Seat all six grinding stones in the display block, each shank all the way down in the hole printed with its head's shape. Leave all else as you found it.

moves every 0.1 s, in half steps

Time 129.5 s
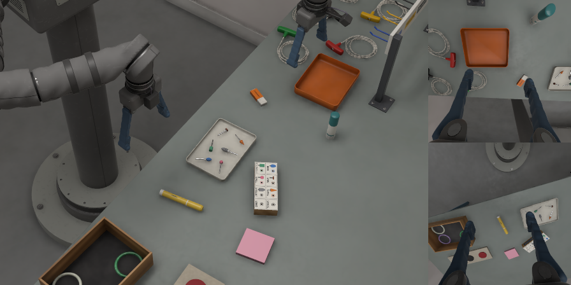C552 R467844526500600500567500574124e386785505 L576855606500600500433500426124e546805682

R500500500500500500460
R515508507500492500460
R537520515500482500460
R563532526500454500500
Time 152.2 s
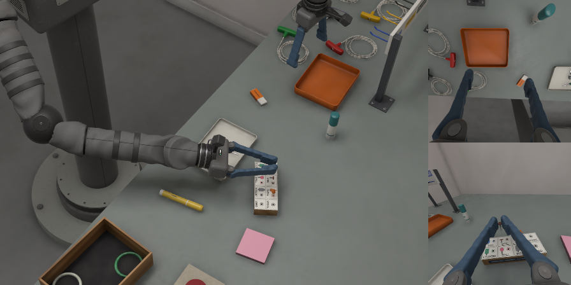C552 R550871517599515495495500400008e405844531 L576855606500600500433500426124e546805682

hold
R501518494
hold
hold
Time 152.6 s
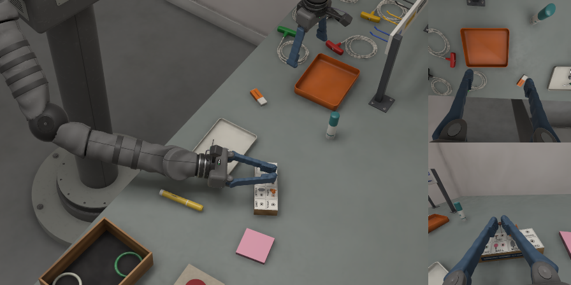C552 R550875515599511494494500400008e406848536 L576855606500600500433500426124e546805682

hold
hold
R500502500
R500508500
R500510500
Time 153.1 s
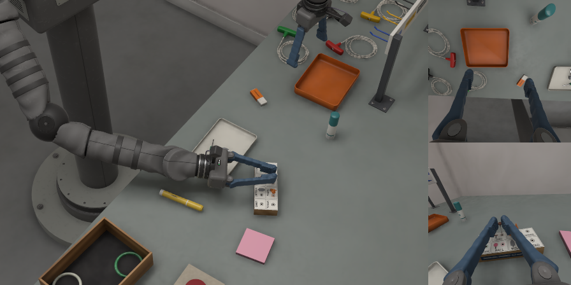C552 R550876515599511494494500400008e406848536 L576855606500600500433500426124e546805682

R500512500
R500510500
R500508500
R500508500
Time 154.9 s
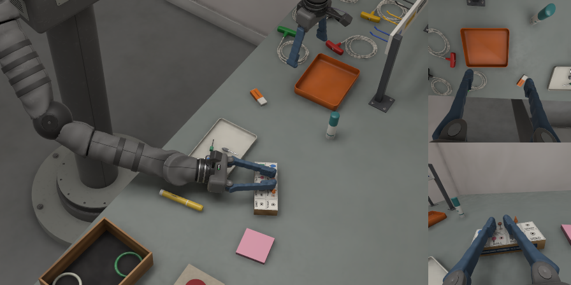C552 R550881515599511494494500400019e408850539 L576855606500600500433500426124e546805682

hold
hold
R492492503501500503500
R474476508502500505500
R457462518503500517500
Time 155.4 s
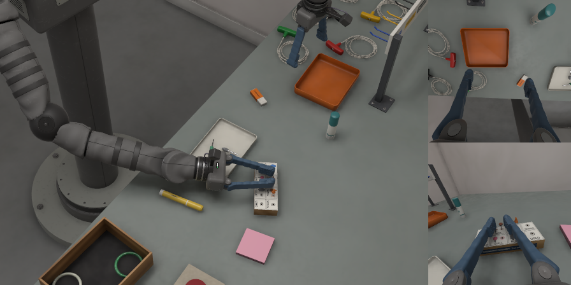C552 R549880516599512494494500400019e406849537 L576855606500600500433500426124e546805682

R440462530506500540500e434406389
R431474541509500561500
R421498548512500580500
R414516544512502589500
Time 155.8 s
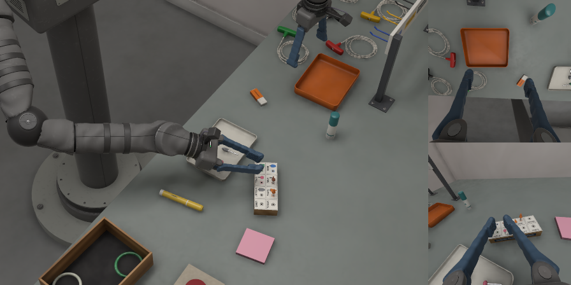C552 R539873523591541495493503400019e398832520 L576855606500600500433500426124e546805682

R412524535512504595500e564258441
R412524528511506597500e583280481
R414520529510506599500e596318515
R415518536509506601500
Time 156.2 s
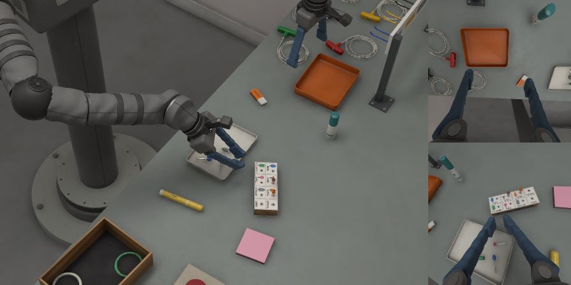C552 R526878527560580495487504401019e409799514 L576855606500600500433500426124e546805682

R415518543511506602500
R417520548511504597500
R420526551510504586500
R427534550508502570500
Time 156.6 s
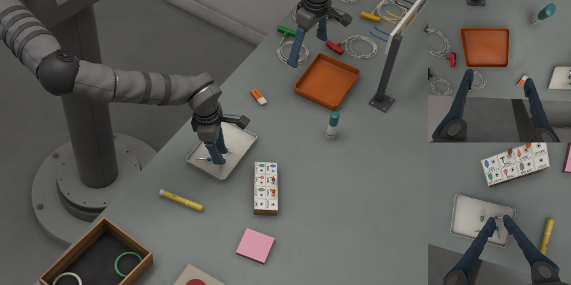C552 R513882534516599499482502402019e424788522 L576855606500600500433500426124e546805682

R445538539504502546500
R464538526
R483528514
R493516506500500504500
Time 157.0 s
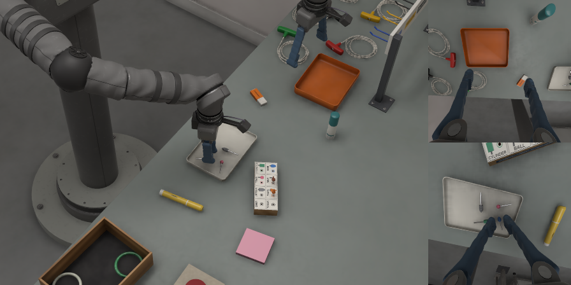C552 R507887538501600500482500402019e430791527 L576855606500600500433500426124e546805682

hold
hold
hold
R500502500500500500495
R502510501500494500500
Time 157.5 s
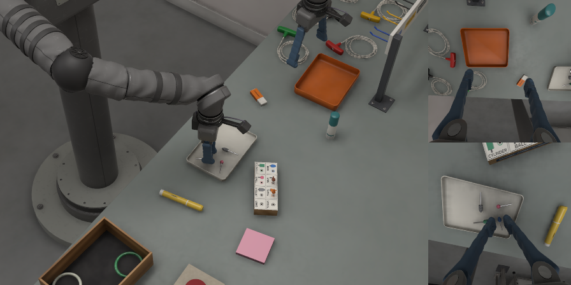C552 R507888538500600500482500402019e430791528 L576855606500600500433500426124e546805682

R502520501500490500500e507510508
R502524501500490500500
R502522501
R500514500500496500500
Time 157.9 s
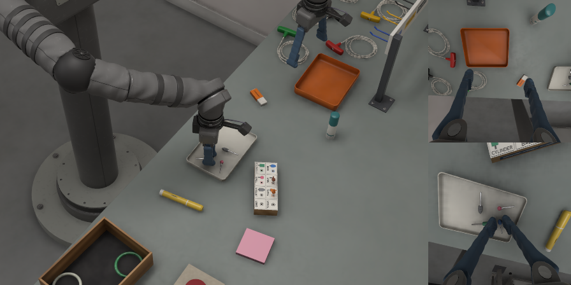C552 R508891538500600500487500401014e431793529 L576855606500600500433500426124e546805682

hold
hold
hold
R500502500500500500493
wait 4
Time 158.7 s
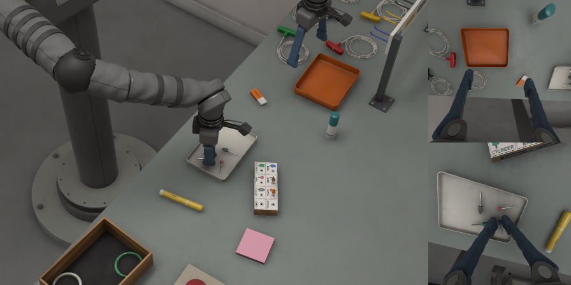C552 R508891538500600500487500401009e431793529 L576855606500600500433500426124e546805682

hold
hold
R501502498500500500497
hold
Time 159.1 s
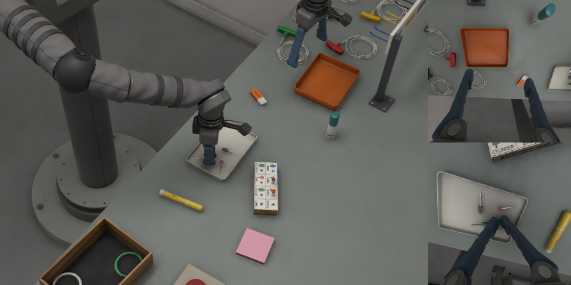C552 R508891538500600500487500401008e431794529 L576855606500600500433500426124e546805682

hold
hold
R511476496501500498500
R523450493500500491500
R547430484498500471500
